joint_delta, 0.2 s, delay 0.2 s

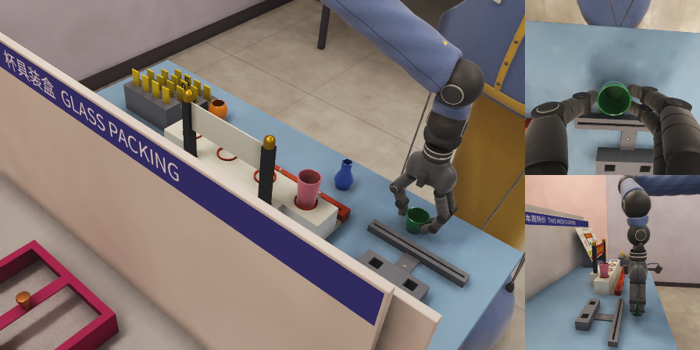R joints 97 2 -113 119 -67 -5 101, 477 144 42, -1 0 -100, -26 97 1, 44, tips 0 -33 176, 15 33 178, -15 33 178. Torso joints 696. Base. Camera 1329 681 942, -45 -61 -65, -83 56 6

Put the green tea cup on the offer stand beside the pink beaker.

R517511506512500514501485t500507499i500493499m500495499 T499 B500500500
